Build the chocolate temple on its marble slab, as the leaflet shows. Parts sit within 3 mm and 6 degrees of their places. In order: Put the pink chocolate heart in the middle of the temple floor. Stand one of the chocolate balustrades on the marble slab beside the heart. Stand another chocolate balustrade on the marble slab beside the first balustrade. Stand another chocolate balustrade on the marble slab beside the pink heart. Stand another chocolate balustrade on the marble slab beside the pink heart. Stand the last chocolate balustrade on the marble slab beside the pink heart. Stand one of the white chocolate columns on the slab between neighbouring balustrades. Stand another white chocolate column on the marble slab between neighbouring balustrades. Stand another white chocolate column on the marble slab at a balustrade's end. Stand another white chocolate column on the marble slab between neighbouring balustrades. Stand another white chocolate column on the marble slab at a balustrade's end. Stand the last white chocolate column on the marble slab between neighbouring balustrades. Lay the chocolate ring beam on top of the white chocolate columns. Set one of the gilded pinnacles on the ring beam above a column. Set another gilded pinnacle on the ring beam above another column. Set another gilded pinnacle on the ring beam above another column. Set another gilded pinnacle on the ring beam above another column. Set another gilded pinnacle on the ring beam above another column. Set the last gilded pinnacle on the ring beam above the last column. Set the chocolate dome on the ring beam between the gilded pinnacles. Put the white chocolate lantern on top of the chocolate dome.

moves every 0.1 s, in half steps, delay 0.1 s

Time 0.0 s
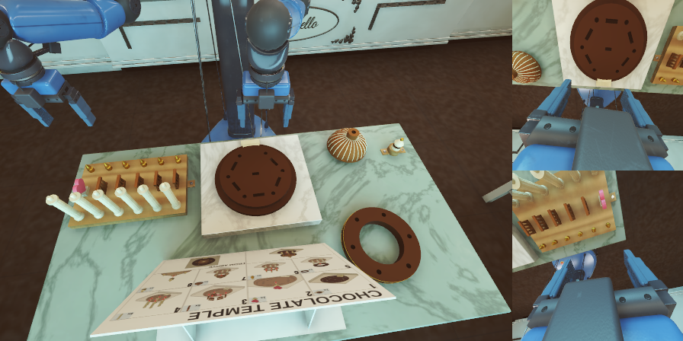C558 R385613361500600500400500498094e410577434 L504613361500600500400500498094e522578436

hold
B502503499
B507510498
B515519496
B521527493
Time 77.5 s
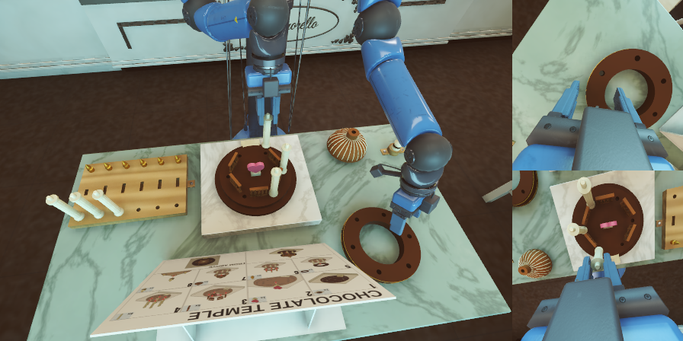C558 R506614364503597476401500487023e461585439 L595652312521594473421500439066e569575404

hold
R500510503
R500520503
R500530503498500501500
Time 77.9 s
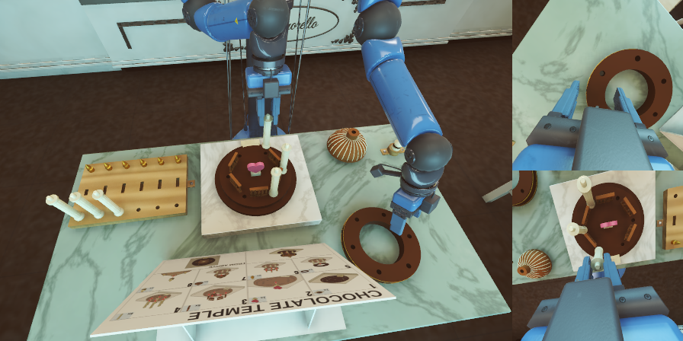C558 R506617364503597476401500487023e460585440 L596652312521594473421500439066e569575404

R498534501
R500530500
R500522500
R500516500
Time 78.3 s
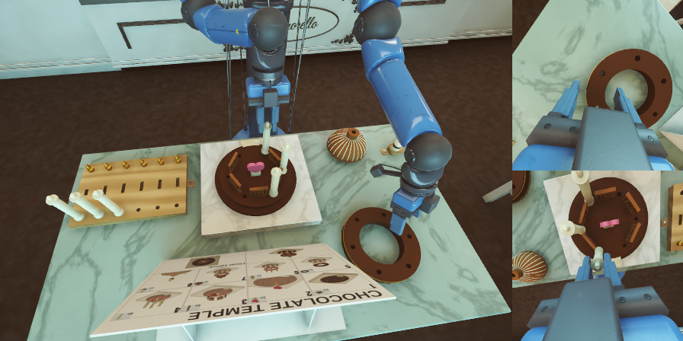C558 R506623364503597476401499487023e459585441 L596652312521594473421500439066e569575404

R500512500
R500506500
hold
hold
R498502501500500500519
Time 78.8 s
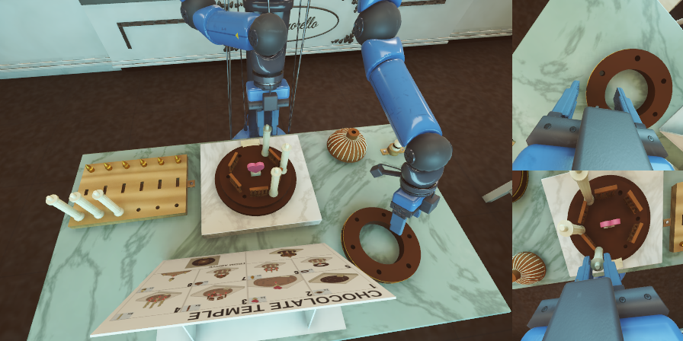C558 R506624364503597475401499487023e459585442 L596652312521594473421500439066e569575404

hold
hold
R500502500
hold
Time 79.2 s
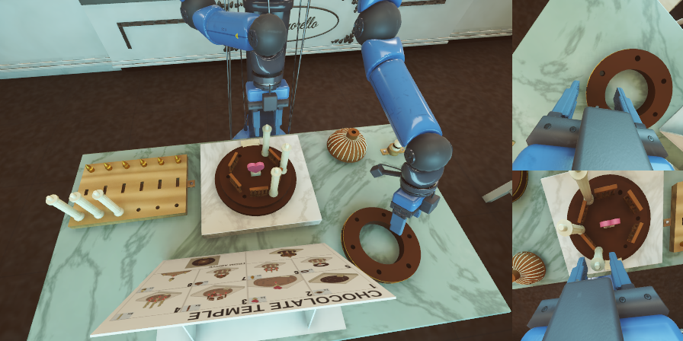C558 R506625364503597475401499487042e459585442 L596652312521594473421500439066e569575404

hold
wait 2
R500486500
R497470500
R489452496
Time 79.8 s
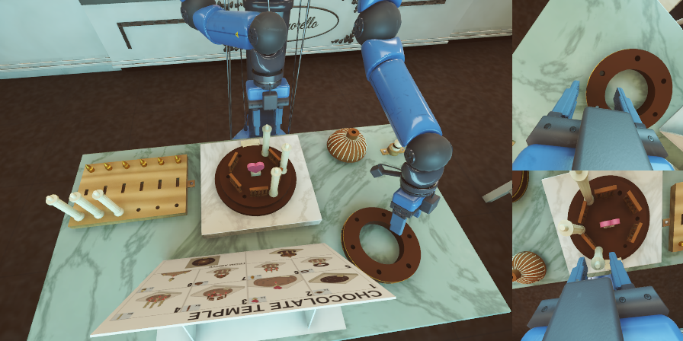C558 R506622364503597475401499487042e459585441 L596652312521594473421500439066e569575404

R475444489502500499500
R447454476503500500500
R417472465
R403492461503500500500
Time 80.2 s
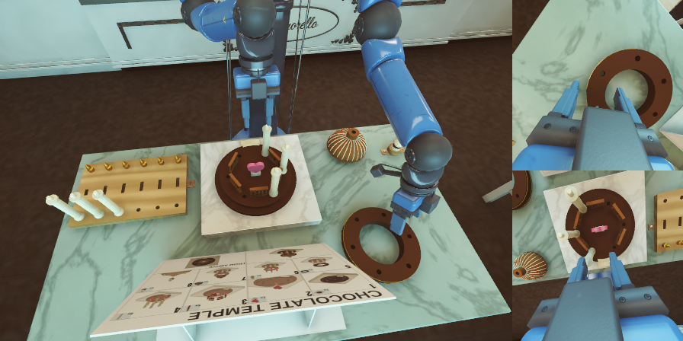C558 R492612358503597477401500486042e459585439 L596652312521594473421500439066e569575404

R400506460
R402510459504500502500
R402512459
R403514461501500502500
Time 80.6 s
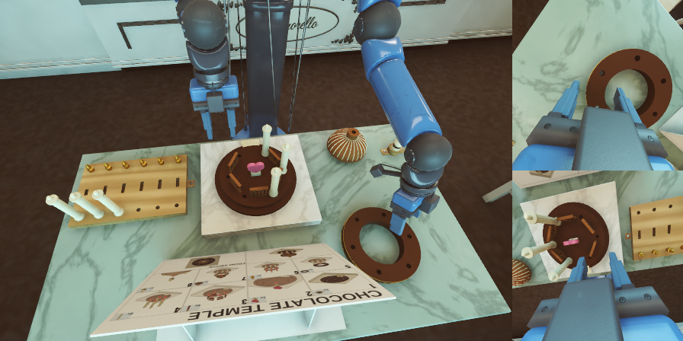C558 R470614349503598479401500486042e456585435 L596652312521594473421500439066e569575404

R402514459501500502500
R402512459504500502500
R400512458
R402512459
